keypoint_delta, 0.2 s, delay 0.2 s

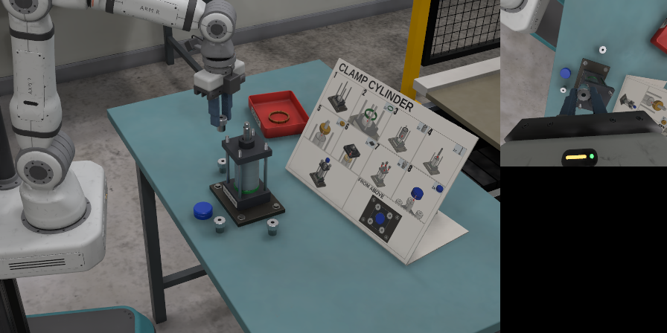R -62 807 1318, 0 100 0, 66 0 75, 25. Camera 1027, 0 58 81, 100 0 0

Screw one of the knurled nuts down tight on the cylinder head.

R513508500520499502481500496
